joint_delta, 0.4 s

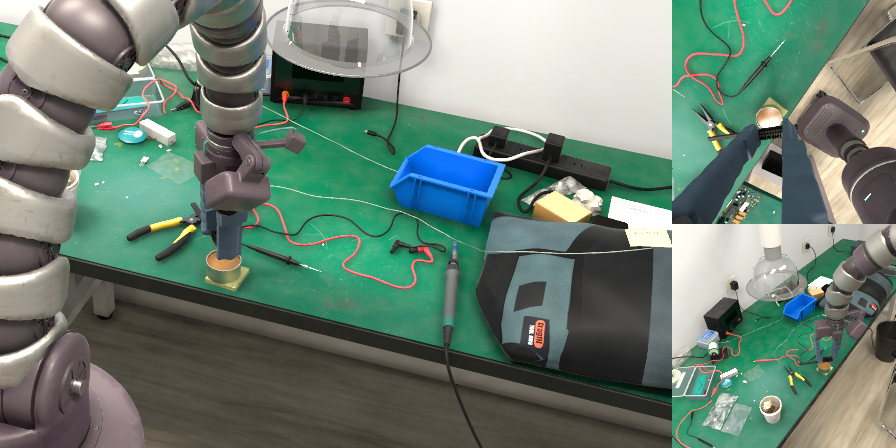R joints -1 11 13 26 -31 15 -123, 509 -62 81, 1 1 -100, -74 -67 -1, 41. Torso joints 123. Camera -548 -429 979, 78 16 -60, 26 -96 8

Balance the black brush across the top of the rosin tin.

R531495506506475501475494
